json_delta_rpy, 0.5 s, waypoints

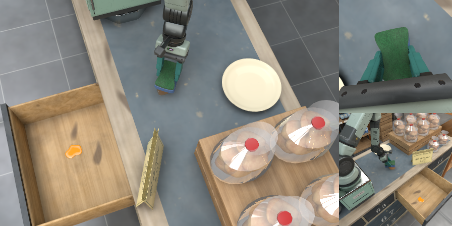R 369 52 945, 36 -21 -91, -60 -79 -6, 49. Camera 909 -187 2013, -35 17 -92, 33 94 5

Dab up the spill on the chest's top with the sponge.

{"arm": {"position": {"x": 9.5, "y": -11.2, "z": -3.0}, "rotation": {"roll": 0.4, "pitch": -0.2, "yaw": 8.7}, "grip": 0.51}}
